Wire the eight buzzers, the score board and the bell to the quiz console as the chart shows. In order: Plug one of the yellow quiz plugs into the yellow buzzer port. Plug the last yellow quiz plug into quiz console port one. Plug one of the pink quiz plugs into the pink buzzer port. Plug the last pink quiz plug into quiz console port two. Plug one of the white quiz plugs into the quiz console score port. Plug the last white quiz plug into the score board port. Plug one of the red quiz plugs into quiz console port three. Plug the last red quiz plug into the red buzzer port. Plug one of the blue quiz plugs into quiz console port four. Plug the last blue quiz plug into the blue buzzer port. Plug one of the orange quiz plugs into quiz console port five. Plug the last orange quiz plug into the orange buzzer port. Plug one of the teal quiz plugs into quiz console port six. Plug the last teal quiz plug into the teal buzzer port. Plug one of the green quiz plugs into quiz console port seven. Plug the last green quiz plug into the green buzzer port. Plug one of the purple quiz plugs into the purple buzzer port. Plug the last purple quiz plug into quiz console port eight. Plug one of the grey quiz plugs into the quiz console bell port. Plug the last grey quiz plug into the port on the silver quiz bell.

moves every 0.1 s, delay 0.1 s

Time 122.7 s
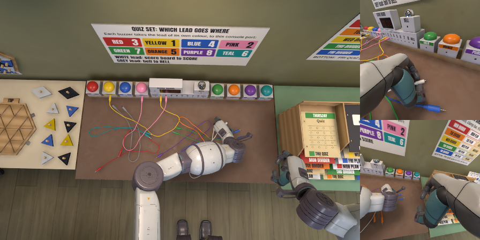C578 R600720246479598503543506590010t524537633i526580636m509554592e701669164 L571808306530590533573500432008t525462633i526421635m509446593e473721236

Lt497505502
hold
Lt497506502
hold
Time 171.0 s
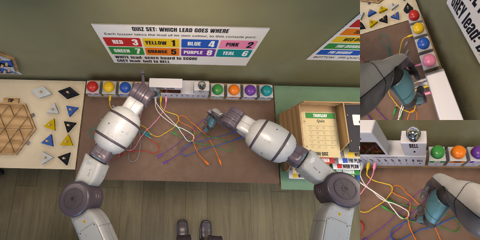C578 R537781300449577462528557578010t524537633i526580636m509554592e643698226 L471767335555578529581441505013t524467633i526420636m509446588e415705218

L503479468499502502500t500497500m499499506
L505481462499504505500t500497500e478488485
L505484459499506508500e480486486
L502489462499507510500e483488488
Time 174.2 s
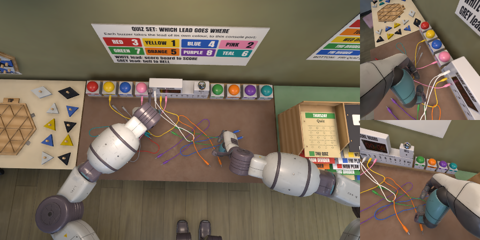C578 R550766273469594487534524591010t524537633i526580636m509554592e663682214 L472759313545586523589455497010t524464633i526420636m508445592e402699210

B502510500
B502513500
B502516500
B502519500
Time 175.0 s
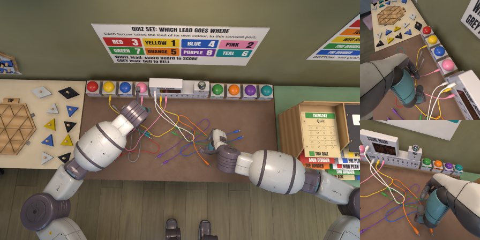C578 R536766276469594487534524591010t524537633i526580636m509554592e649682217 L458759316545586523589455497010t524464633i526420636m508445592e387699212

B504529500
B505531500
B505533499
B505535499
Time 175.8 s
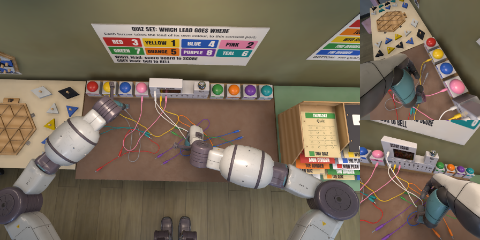C578 R507766281469594487534524591010t524537633i526580636m509554592e621682222 L429759321545586523589455497010t524464633i526420636m508445592e360699217

B506541500
B506542500
B506543500
B506543500
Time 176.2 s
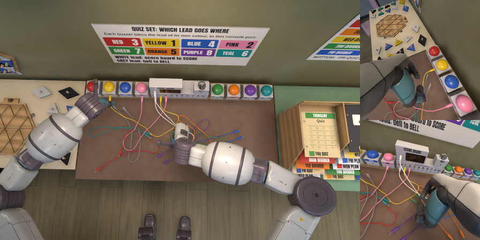C578 R492766283469594487534524591010t524537633i526580636m509554592e605682225 L414759323545586523589455497010t524464633i526420636m508445592e343699220

B506543499
B507543499
B507543500
B506543500
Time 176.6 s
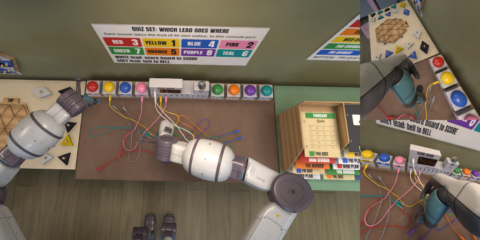C578 R473766287469594487534524591010t524537633i526580636m509554592e587682228 L395759327545586523589455497010t524464633i526420636m508445592e326699224

B506543500
B506542500
B506541500
B506540500
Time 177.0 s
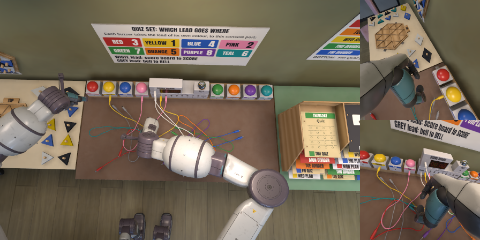C578 R458766289469594487534524591010t524537633i526580636m509554592e570682231 L380759330545586523589454496010t524464633i526420636m508445592e309699226

B506539500
B506538500
B505537500
B505535500
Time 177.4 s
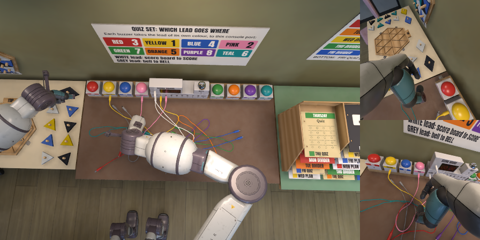C578 R443766292469594487534524591010t524537633i526580636m509554592e555682234 L365759333545586523589454496010t524464633i526420636m508445592e294699229

B505533500
B505531499
B504530499
B504527500
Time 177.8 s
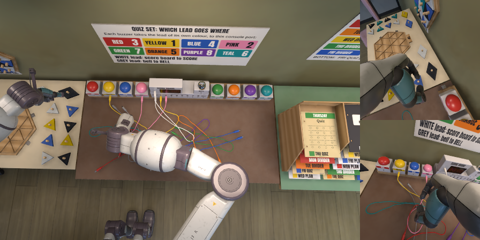C578 R430766295469594487534524591010t524537633i526580636m509554592e542682236 L352759335545586523589454496010t524464633i526420636m508445592e281699232

B504525500
B503523500
B503521500
B503518500
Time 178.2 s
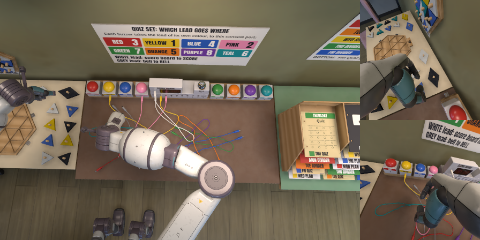C578 R420766296469594487534524591010t524537633i526580636m509554592e533682237 L342759337545586523589454496010t524464633i526420636m508445592e271699233

B502515500
B502513500
B501510500
B501508500
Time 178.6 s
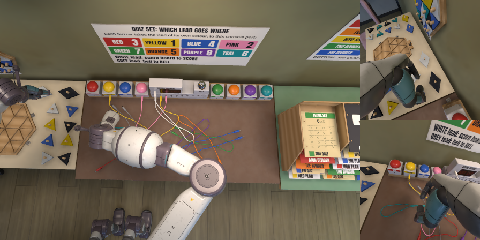C578 R415766297469594487534524591010t524537633i526580636m509554592e527682238 L337759338545586523589454496010t524464633i526420636m508445592e266699234

B501505500
hold
hold
hold
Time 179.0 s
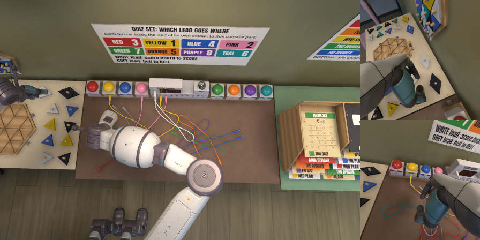C578 R414766298469594487534524591010t524537633i526580636m509554592e526682239 L336759338545586523589454496010t524464633i526420636m508445592e265699235

hold
hold
hold
hold
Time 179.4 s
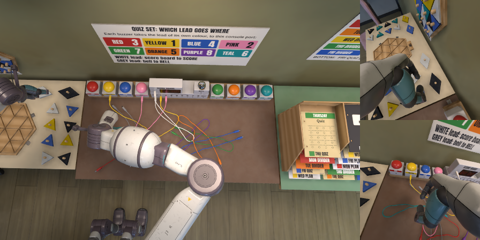C578 R414766298469594487534524591010t524537633i526580636m509554592e526682239 L336759338545586523589455496010t524464633i526420636m508445592e265699235

hold
hold
R499502493501496500500
R498506486502492501500
R498510477504488502500
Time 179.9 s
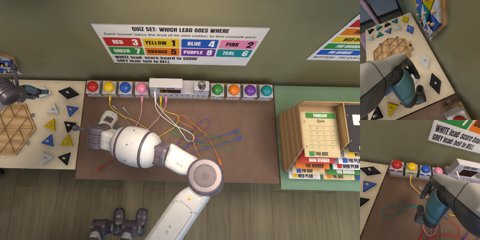C578 R414766296470594487531523592010t524537633i526580636m509554592e527683238 L336759338545586523589455496010t524464633i526420636m508445592e265699235

R497512471505485503500e517508485
R497513467505483503500
R496514467504482504500
R496515468504482504500
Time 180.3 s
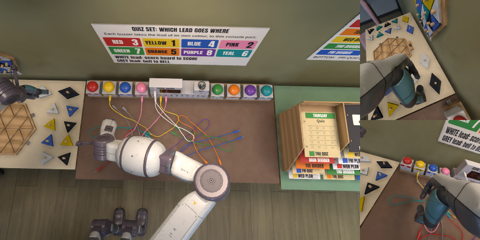C578 R412771284470594487510517598010t524537633i526580636m509554592e534687231 L336759338545586523589454496010t524464633i526420636m508445592e265699235

R496515468504481505500e518510481
R497515468504481505500e517509481
R497515470503482506500e516509482
R497517471503482506500e514510483
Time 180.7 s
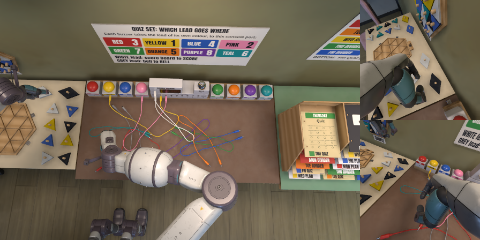C578 R411777270468593484480510598010t524537633i526580636m509554592e541691224 L336759338545586523589455496010t524464633i526420636m508445592e265699235

R497518472503482506500e512508485
R497517472502482506500
R498519472502482506500
R497520471501482506500
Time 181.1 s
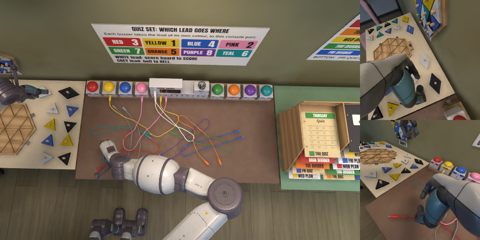C578 R409784258466592479456504590010t524537633i526580636m509554592e545694219 L336759338545586523589455496010t524464633i526420636m508445592e265699235

R497522472501484505500
R497520476500489504500
R498518482500494503500
R499510490
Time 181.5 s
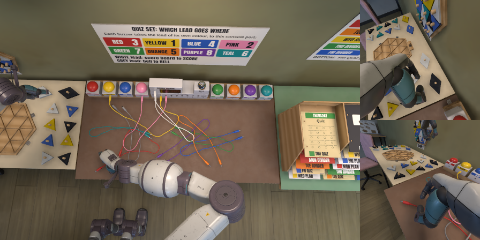C578 R408792248465590475441500581010t524537633i526580636m509554592e546698217 L336759338545586523589455496010t524464633i526420636m508445592e265699235

R500504496500499500500
hold
hold
hold
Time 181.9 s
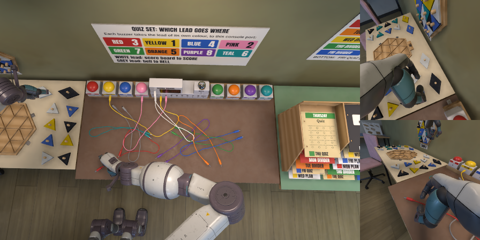C578 R408793247465590474441500581010t524537633i526580636m509554592e546698217 L336759338545586523589455496010t524464633i526420636m508445592e265699235

hold
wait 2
R499500500
hold
hold
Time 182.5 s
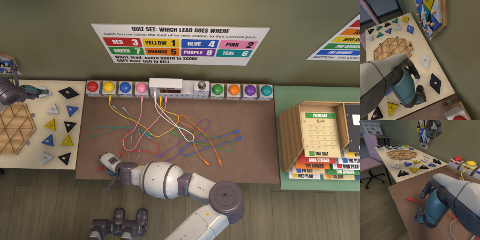C578 R408793247465590474441500581010t524537633i526580636m509554592e546699217 L336759338545586523589455496010t524464633i526420636m508445592e265699235

hold
R491507501
R481513503e485516515
R474519504499501500500e480524518
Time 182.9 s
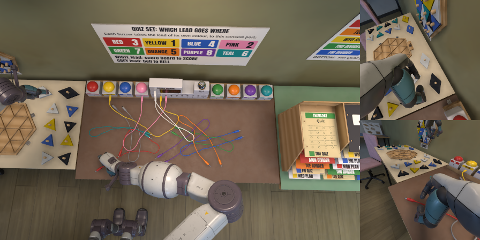C578 R403797247465590474441500580010t524537633i526580636m509554592e543702220 L336759338545586523589455496010t524464633i526420636m508445592e265699235

R473520504e480526516
R481521502e485525509
R489519501e491521503
R494514498e495516499
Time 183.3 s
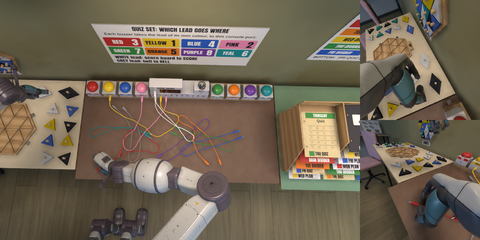C578 R396805248465590473441501581010t524537633i526580636m509554592e536711225 L336759338545586523589455496010t524464633i526420636m508445592e265699235

R493510495e496514499
R493507495e496512499
R493507495e497511500
Re498509500
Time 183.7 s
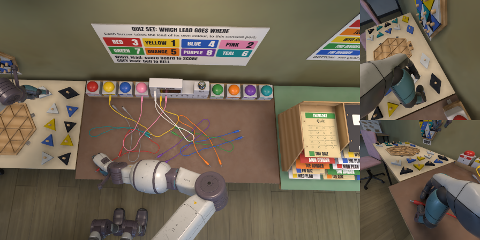C578 R394806247464590474441500581009t524538632i527579634m509554592e534714225 L336759338545586523589455496010t524464633i526420636m508445592e265699235

Rt500498502i499501501
R499506498
hold
Rt501497503
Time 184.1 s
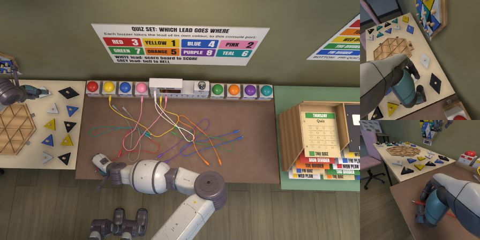C578 R393806247465590474441500581008t524538632i526579634m509554592e534715225 L336759338545586523589455496010t524464633i526420636m508445592e265699235

Ri499502502
Rt500501502i500498501
R500504498t500503501i500496501
hold
R500504499t500503501i501496501
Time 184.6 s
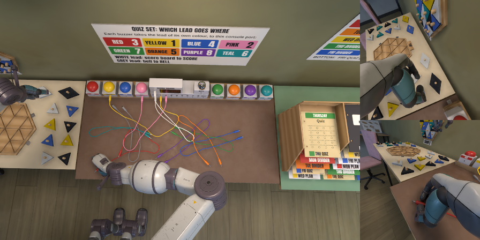C578 R393806246464590474441500581004t525540632i527576635m509554592e534715225 L336759338545586523589455496010t524464633i526420636m508445592e265699235

Ri501496501
Rt499502501i500496501
Rt499503500i500495500
Ri500495500
